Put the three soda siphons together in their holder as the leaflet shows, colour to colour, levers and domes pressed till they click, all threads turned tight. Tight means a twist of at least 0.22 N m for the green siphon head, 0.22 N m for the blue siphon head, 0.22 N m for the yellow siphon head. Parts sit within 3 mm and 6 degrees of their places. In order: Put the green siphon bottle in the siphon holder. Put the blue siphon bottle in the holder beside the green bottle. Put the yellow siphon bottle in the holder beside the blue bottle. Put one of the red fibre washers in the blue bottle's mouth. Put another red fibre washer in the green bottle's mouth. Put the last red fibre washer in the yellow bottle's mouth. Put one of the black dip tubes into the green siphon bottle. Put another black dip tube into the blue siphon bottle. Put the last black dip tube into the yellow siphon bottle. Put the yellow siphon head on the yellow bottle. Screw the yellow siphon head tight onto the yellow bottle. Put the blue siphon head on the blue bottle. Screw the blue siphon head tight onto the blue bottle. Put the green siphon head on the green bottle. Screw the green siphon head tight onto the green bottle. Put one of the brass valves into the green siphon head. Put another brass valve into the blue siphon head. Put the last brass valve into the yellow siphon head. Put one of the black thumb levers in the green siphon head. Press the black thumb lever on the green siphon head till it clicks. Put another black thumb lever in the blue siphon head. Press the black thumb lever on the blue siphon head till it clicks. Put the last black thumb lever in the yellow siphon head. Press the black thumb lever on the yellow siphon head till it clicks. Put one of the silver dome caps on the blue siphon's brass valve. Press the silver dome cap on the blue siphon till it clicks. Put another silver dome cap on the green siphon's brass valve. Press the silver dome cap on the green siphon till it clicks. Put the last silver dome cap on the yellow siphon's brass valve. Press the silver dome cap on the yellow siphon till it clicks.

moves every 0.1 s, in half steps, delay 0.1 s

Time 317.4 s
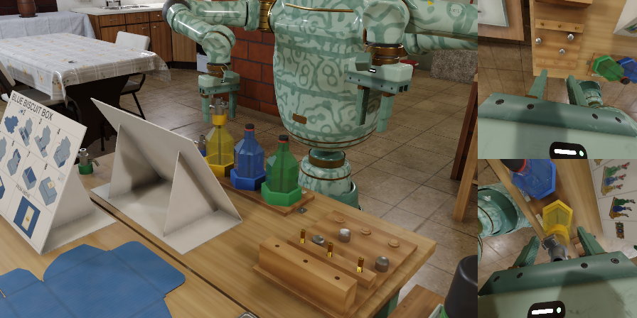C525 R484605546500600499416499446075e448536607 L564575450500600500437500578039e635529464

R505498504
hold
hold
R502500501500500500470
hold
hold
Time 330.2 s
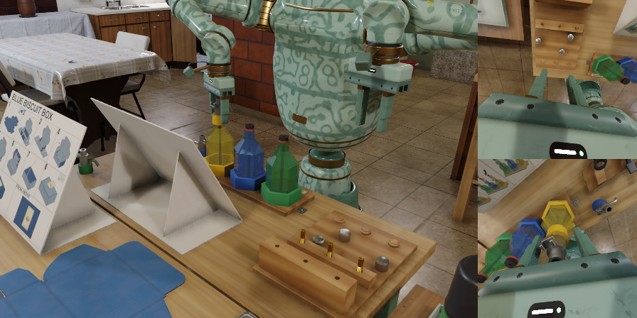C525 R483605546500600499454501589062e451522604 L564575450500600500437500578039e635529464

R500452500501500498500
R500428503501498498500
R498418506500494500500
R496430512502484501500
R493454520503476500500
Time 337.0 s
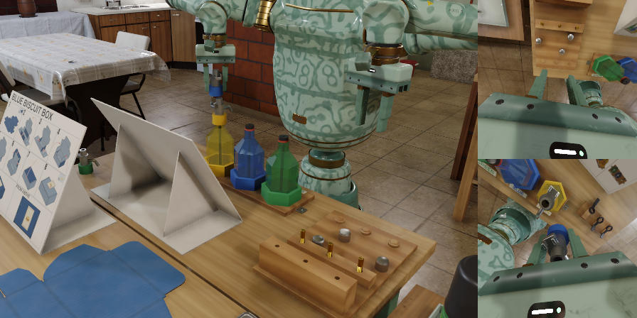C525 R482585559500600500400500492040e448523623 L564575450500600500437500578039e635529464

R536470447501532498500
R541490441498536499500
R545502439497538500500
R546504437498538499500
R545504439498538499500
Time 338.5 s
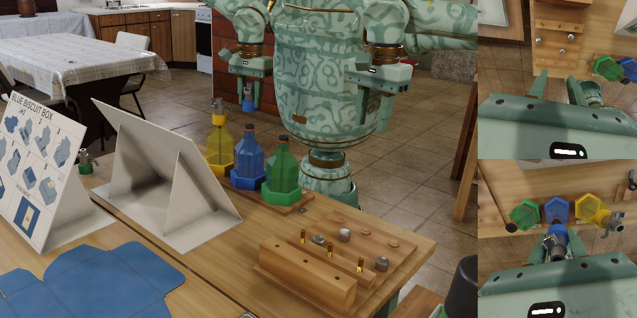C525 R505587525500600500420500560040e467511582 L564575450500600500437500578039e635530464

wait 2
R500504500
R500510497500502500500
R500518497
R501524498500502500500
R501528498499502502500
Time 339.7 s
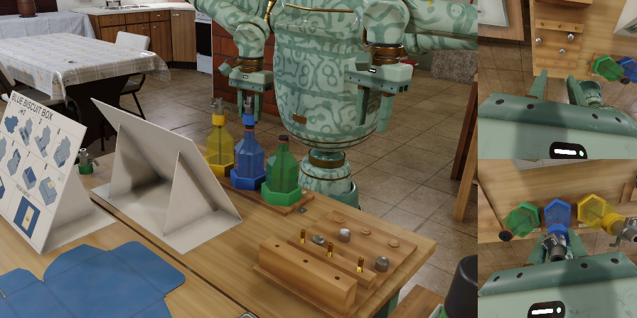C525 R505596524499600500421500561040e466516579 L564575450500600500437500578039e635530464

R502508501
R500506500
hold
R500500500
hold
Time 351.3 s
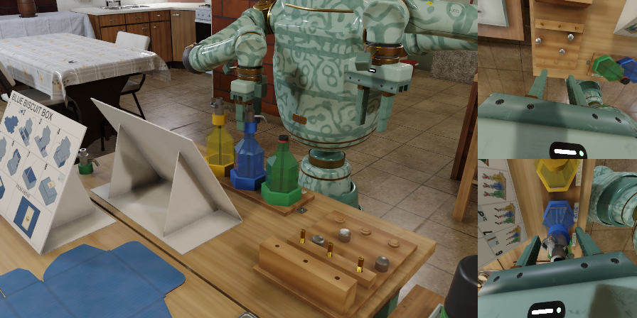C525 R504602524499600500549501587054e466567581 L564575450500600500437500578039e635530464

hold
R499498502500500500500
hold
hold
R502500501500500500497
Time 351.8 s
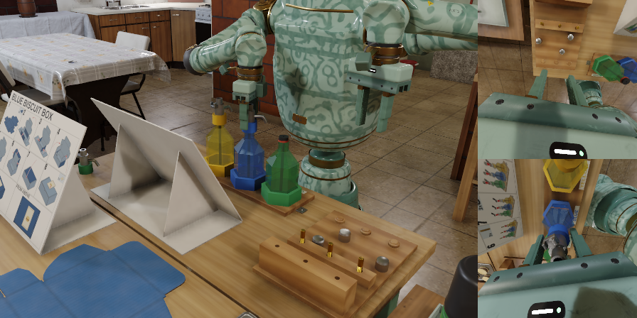C525 R504602524499600500542501591049e467568581 L564575450500600500437500578039e635530464

hold
R500500500500500500497
hold
R500498500500500500497
hold
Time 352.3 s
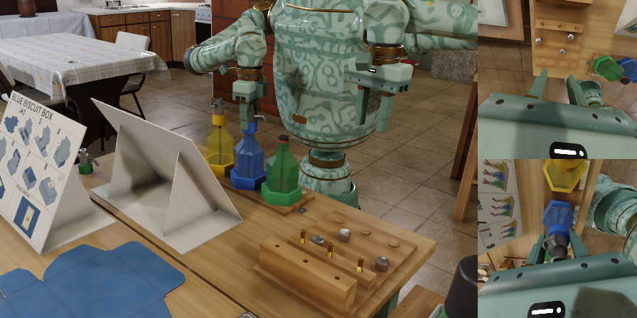C525 R504602524499600500542501591041e467568581 L564575450500600500437500578039e635530464

R500498500500500500497
hold
hold
R500498500499502502496
R500498500499502502509
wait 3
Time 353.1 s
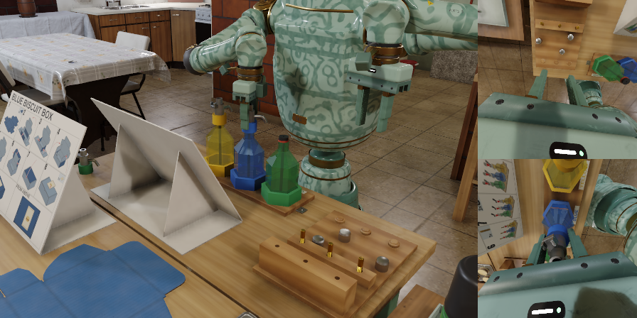C525 R504602524499600500543501590041e467568581 L564575450500600500437500578039e635530464

hold
R500500500498542499490e496492502
R502500501498586499500
R500500500498604499500e487468501
R500500500500606500500
R500500500500604500500
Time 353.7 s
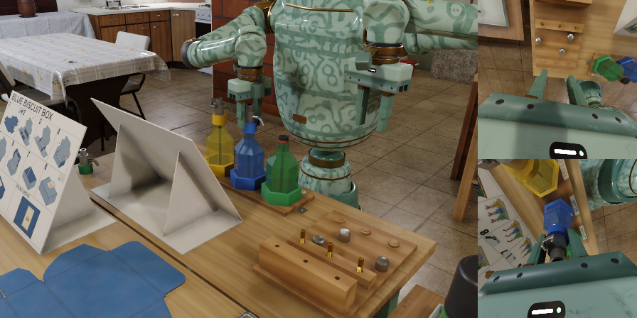C525 R505602525499600500582501558040e465564582 L564575450499600500437500578039e635529464

R500500500498604499500e490470500
R500500500498606499500
R500500500498606499500
R500500500498604499500
R500500500498604499500e493470500
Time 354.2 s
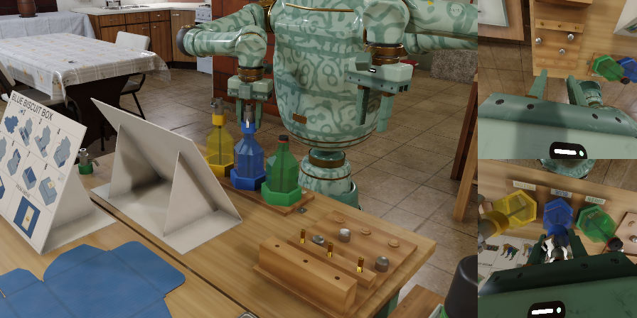C525 R505602525499600500589501455040e462554581 L564575450500600500437500578039e635529464

R498500499498604499500
R500500497498604499500
R500500500497606500500
R500500500497606500500e499472502
R498500499496604499500
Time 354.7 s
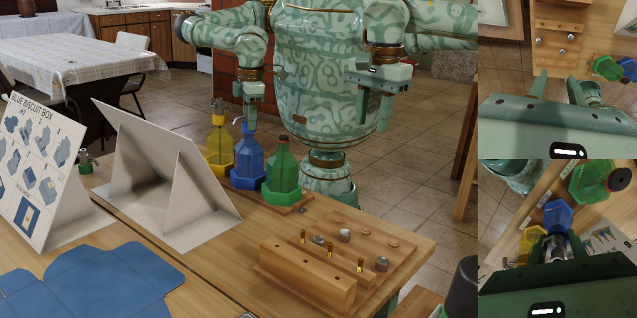C525 R505602525499600501513501401040e461544580 L564575450499600500437500578039e635530464

R498500499496606499500
R498500499497606500500
R498502499497606500500
R500502500496604502500
R500502500496604502500
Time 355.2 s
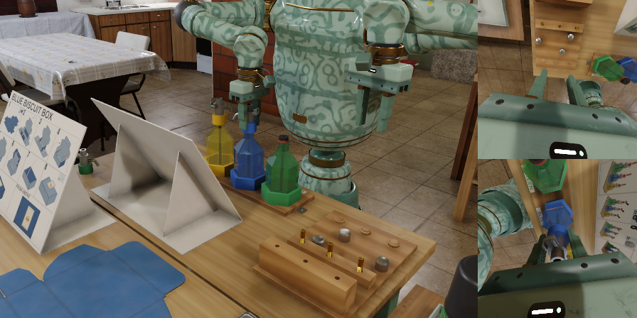C525 R505603525500600501425500434040e461535580 L564575450500600500437500578039e635529464

R498502499498606503500
R497502500499606502500
R499502502499604502500
R499502502499604502500e511468495
R500502503499604502500
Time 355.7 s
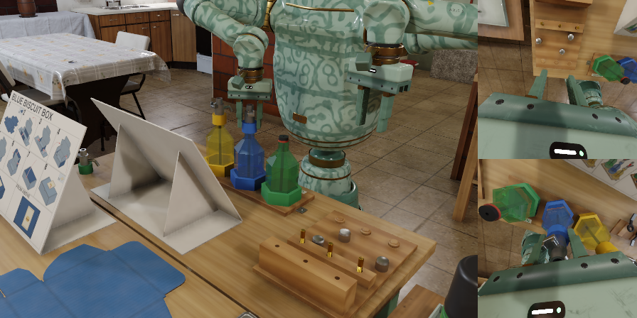C525 R505603524500600500403500526040e464525579 L564575450500600500437500578039e635529464

R500502503499604502500
R500502503499606502500
R500502503499604502500
R502502501499604502500
R502502501499606502500
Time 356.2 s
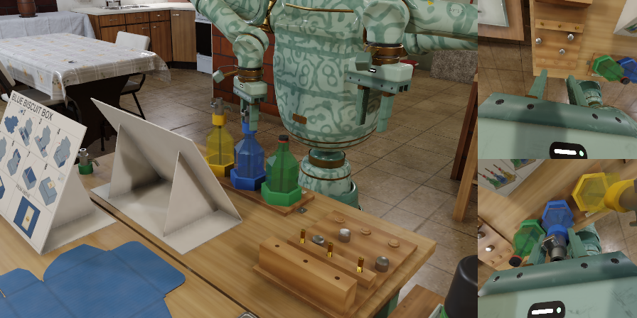C525 R504603524499600500458500591040e468515577 L564575450499600500437500578039e635529464

R502504501499604502500
R502504501499598502500
R502504501499562502500
hold
R502502501499502502500
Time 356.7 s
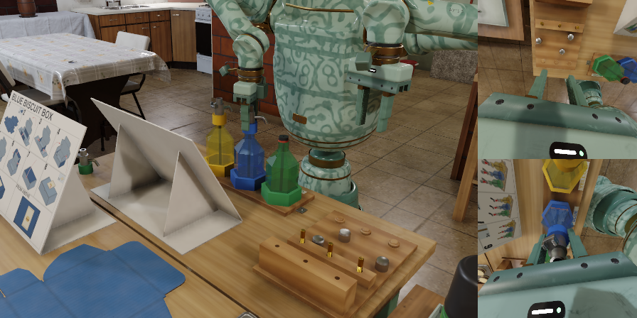C525 R504603525499600500542500591040e476506575 L564575450500600500437500578039e635529464

hold
R500500500500500500500
hold
hold
hold
R502500501500498500510
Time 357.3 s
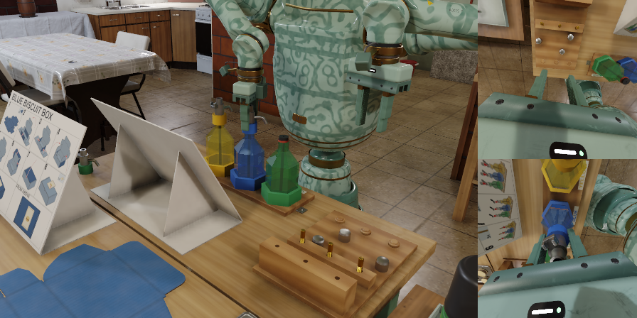C525 R504603525499600500543500590040e476506575 L564575450500600500437500578039e635530464

R502500501500498500504
R500498500499500502540
R500498500499500502540
R502500501500500500540
R502500501500500500530
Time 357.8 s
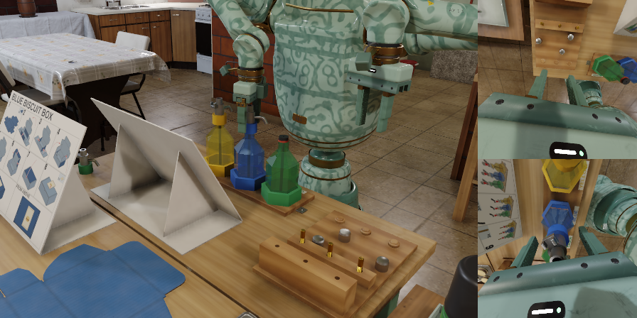C525 R504602525499600500543501590088e476505575 L564575450499600500437500578039e635530464

hold
hold
R500500500500496500500
R500500500500462500500
R500502500500418500500
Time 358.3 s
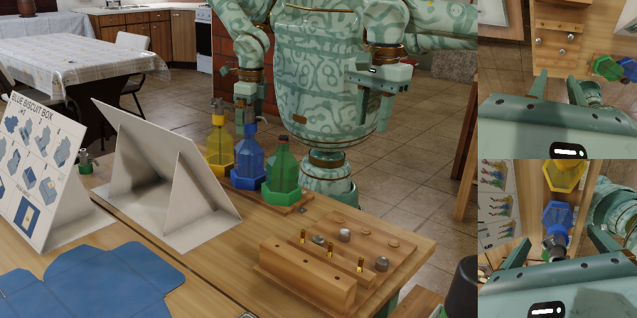C525 R504603524499600500539500592110e476506575 L564575450499600500437500578039e635530464

R502502501502394501500
R502500501502390501500
R500498500500390500500
R500498500500388500500
R500500500502388501500
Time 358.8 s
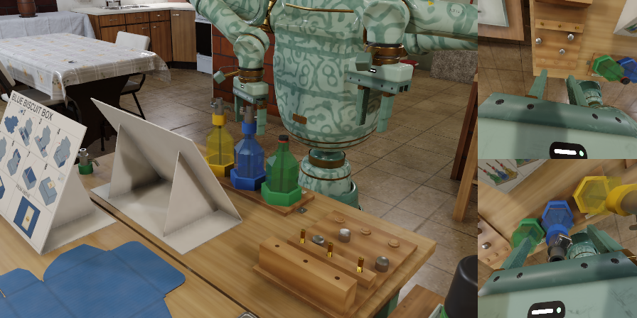C525 R504603524499600500445500583110e468516577 L564575450499600500437500578039e635530464

R502500501502388501500
R502500501502390501500
R500500500500388500500
R500498500500388500500
R499498502500388503500
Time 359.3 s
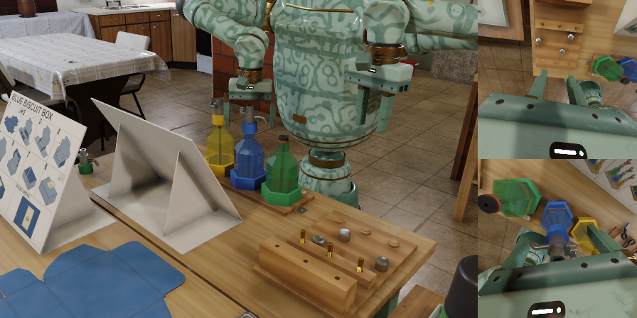C525 R505603524499600500400499494110e463527579 L564575450499600500437500578039e635530464

R500500500500388503500
R502500501502388501500
R502500501502390501500
R500500500500390500500
R500498500500388500500
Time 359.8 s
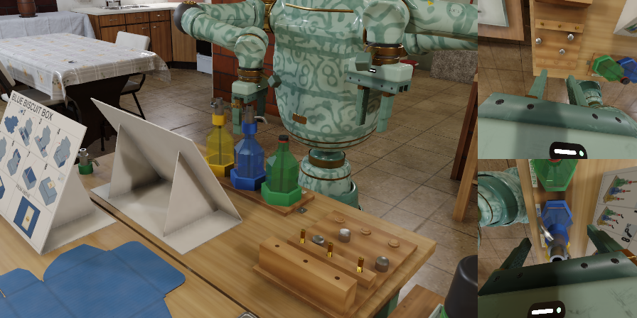C525 R505603524499600500455499410110e461537580 L564575450499600500437500578039e635530464

R499498502500388503500e498542503
R499500502500388503500
R500500500502388501500
R500498500502390501500
R502500501500388500500
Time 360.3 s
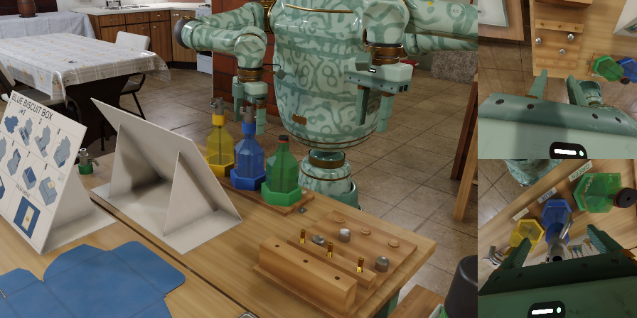C525 R504603524499600500556501417110e461547581 L564575450499600500437500578039e635530464

R502500501499388502500
R500500500500388503500e509542501
R500500500502390501500
R500500500502390501500
R500500503500388500500
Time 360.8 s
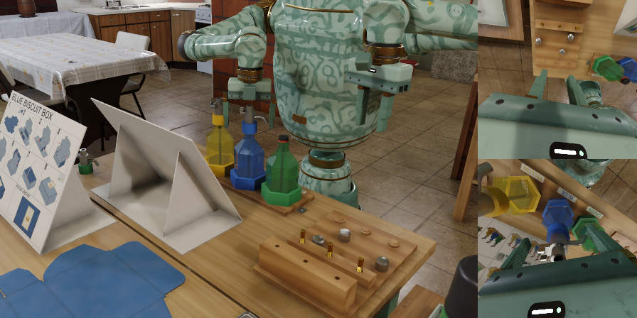C525 R504603524499600500600501506110e463558581 L564575450499600500437500578039e635530464

R502498501500388500460e513540502
R500498500500390503460
R500500500500390503460
R502500501500426500479
R500500500500470500500
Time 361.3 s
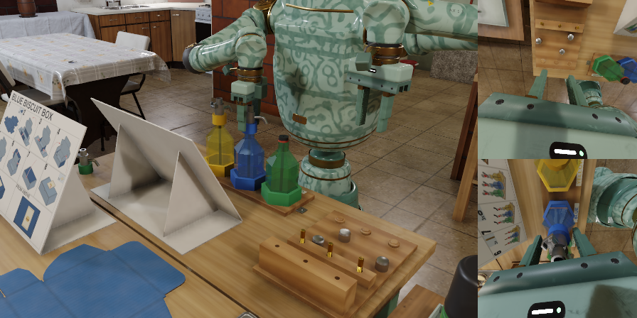C525 R505603524499600500548501588048e466567582 L564575450499600500437500578039e635530464

hold
hold
R500498503500502500497
hold
R500500500500500500497
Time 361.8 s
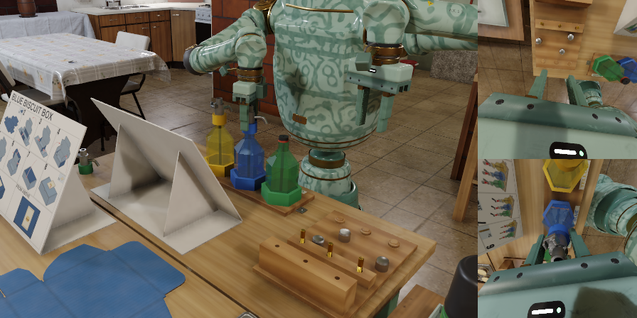C525 R504603524499600500542501591046e467568582 L564575450500600500437500578039e635530464

R500500500
R500500500500500500497
hold
R500500500499500502497
hold
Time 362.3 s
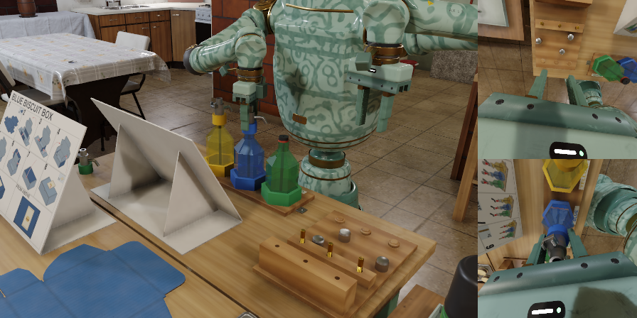C525 R505603525499600500542500591041e467568582 L564575450499600500437500578039e635530464

hold
R500498500500502500496
R500498500500502500509
hold
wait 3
R500500500498542499490e497492500
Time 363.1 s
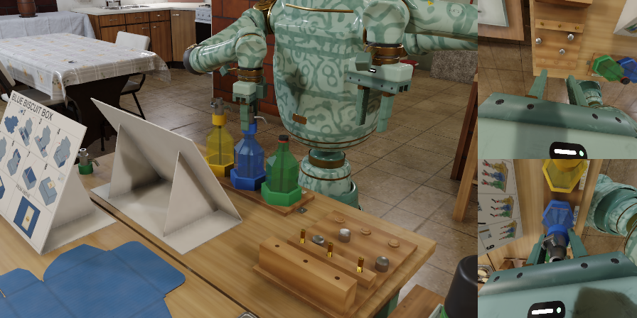C525 R505603525499600500543500590041e466568581 L564575450500600500437500578039e635530464

R500500500498586499500
R500500500498604499500
R500500500498604499500e488468499
R498500499498606499500
R498500499498606499500
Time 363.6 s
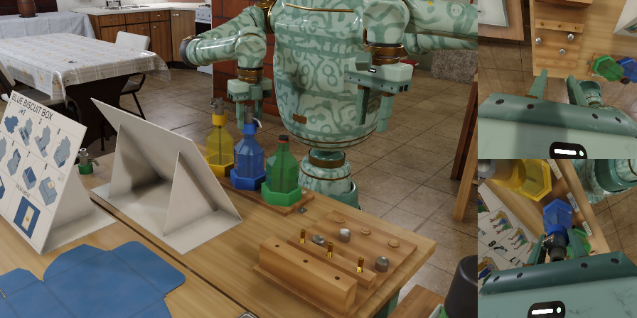C525 R505603525499600500595501532040e464562582 L564575450499600500437500578039e635529464

R500500500498604499500e491468499
R501500498499606502500
R501500498497606500500
R498500499498606499500
R498500499498606499500e494472501
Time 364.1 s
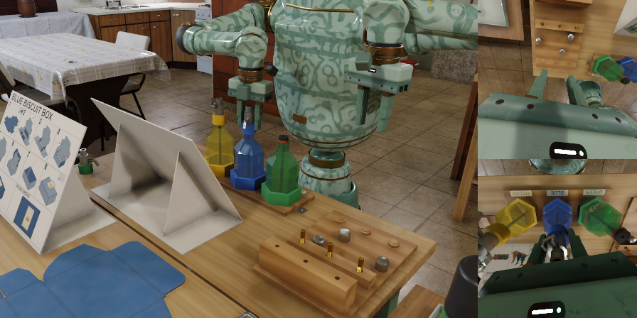C525 R505603525498600500579501439040e462552581 L564575450499600500437500578039e635530464

R500500500498604499500
R500500500497604500500 L500500500
R500502500497604500500
R500502500496606499500
R498502499496604499500
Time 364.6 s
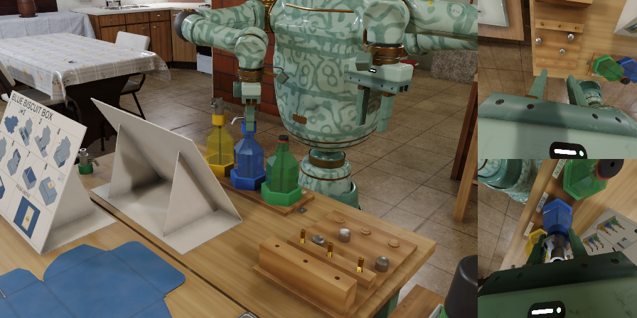C525 R505603525499600501493501400040e461542580 L564575450499600500437500578039e635530464

R498502499497604500500e501474498
R498502499497604500500
R498502499497604500500
R498502499496606502500
R500502500496604502500
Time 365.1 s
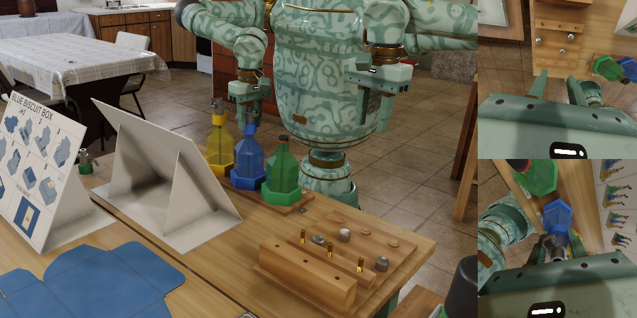C525 R505603524500600501413500450040e462534580 L564575450499600500437500578039e635530464

R499502502498606503500
R499502502499604502500
R499502502499604502500
R499502502499604502500
R499502502499604502500
